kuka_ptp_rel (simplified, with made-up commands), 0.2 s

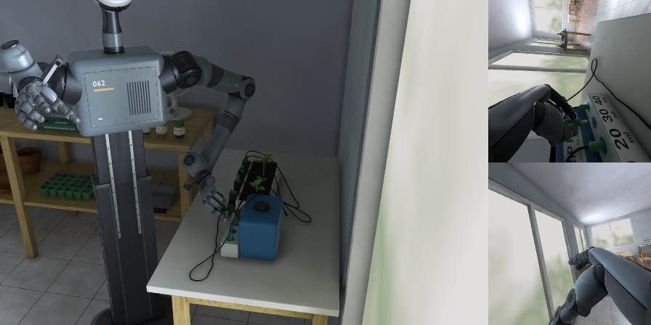R joints -52 100 76 138 -136 46 -56, 504 -207 637, 72 50 -47, 69 -58 44, 96, tips 17 -13 122, 29 106 123, 6 107 125, -18 107 121. L joints -32 67 -59 113 -83 -65 81, 239 288 122, 51 57 -65, -83 53 -19, 1, tips 17 -35 123, 25 -59 125, 6 -45 63, -14 -43 57. Torso joints 847. Base. Camera 1576 -243 997, -82 37 -43, 41 91 1

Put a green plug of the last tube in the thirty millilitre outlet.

R: PTP_REL {A1 0.01, A2 0.07, A3 0.00, A4 -0.01, A5 -0.01, A6 0.04, A7 0.04}
L: PTP_REL {A1 1.37, A2 -4.69, A3 0.94, A4 -4.31, A5 -0.70, A6 -3.03, A7 1.52}
L: GRIP(0.4)
